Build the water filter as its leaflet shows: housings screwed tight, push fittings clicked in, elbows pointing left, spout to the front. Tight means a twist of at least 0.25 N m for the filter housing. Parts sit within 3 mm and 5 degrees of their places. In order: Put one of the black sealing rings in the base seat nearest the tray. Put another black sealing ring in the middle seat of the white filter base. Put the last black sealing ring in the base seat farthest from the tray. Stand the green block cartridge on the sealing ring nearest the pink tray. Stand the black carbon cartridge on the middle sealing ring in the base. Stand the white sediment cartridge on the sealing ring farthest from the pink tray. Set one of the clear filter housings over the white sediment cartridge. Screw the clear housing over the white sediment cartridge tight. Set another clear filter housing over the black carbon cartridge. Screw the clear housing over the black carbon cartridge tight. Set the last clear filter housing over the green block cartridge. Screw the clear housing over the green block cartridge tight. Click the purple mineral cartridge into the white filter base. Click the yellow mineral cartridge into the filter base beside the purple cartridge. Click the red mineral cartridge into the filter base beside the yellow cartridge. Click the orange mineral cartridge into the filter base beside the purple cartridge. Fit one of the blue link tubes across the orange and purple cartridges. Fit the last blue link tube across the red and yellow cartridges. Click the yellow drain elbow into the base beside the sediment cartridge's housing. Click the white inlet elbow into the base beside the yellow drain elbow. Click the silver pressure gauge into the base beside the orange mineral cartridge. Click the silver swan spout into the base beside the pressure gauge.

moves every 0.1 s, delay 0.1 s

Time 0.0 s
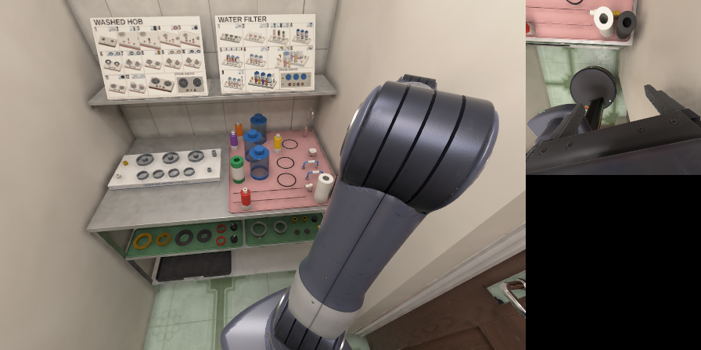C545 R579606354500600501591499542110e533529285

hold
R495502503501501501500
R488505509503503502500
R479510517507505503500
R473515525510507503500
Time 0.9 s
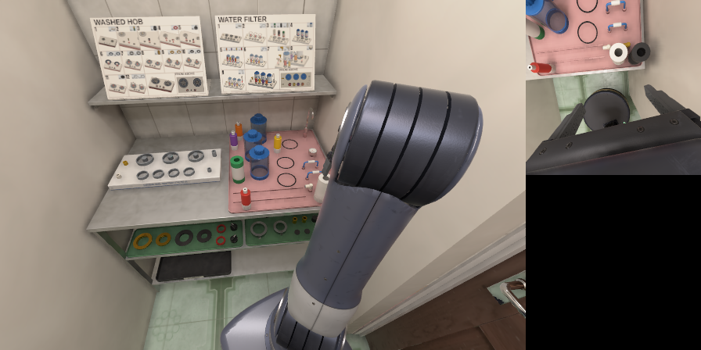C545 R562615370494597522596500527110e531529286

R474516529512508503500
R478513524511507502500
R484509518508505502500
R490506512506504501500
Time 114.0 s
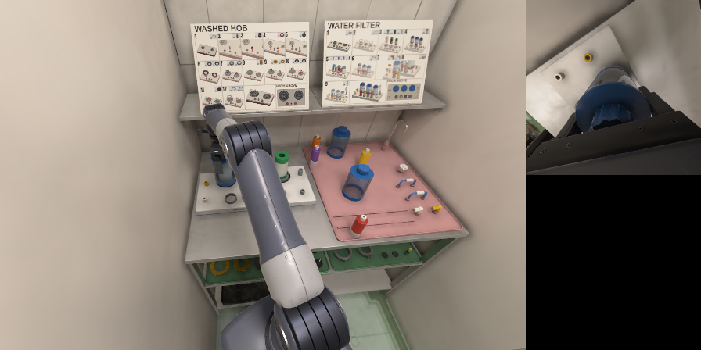C545 R461650415499600501532500595092e493569339

R501499500500554500500
R501499500500553500500
R501499500500554500500
R501499500500554500500
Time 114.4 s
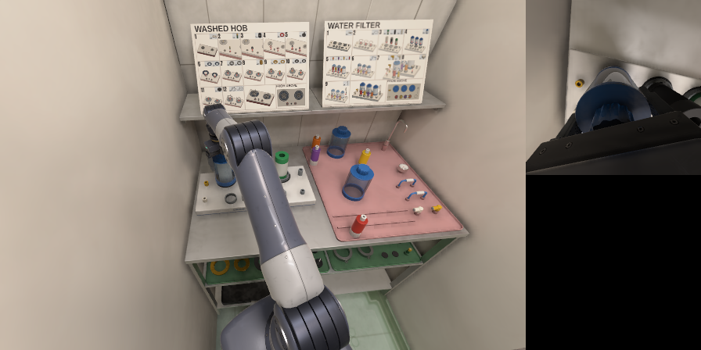C545 R461650415499600501592500540092e493569339

R501499500500553500500
R501499500500553500500
R501499500500554500500
R501499500500554500500
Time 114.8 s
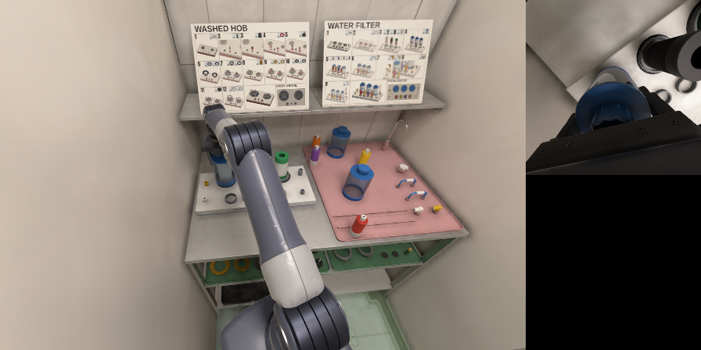C545 R460650415500600501592501461092e493569339

R501499500500553500500
R502499500500554500500
R502499500500554500500
R502499500500554500500
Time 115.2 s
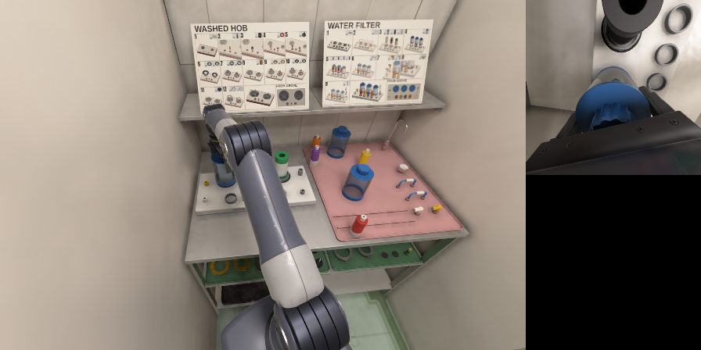C545 R460650415500600501544501410092e493569339

R502499500500554500500
R502499500500553500500
R502499500500553500500
R502499500500554500500
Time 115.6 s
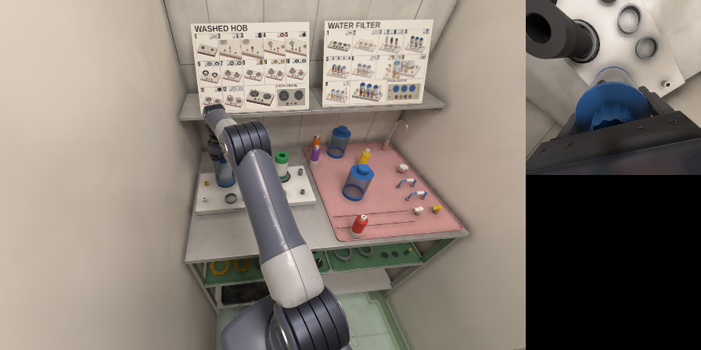C545 R460650415500600501464500407092e493570339

R502499499500551500500
R502499499500531500500
R502499499500510500500
hold
